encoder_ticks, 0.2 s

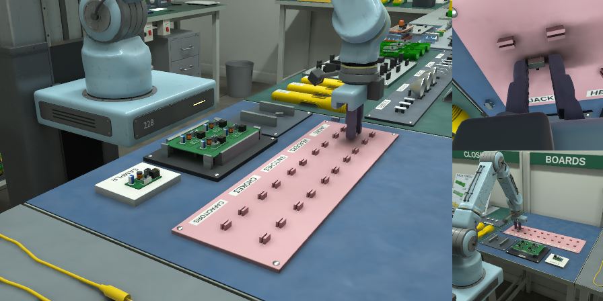R joints -10 44 -3 103 -5 35 -3, 585 77 16, 6 0 -100, -1 -100 -1, 21. Torso joints 491. Base. Camera 841 -764 319, -50 78 -38, 84 54 0
1929,2553,2016,3216,1988,2441,2013,21,491,0,0,2048

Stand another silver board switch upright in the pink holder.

1904,2524,1997,3302,2031,2245,2079,21,491,0,0,2048
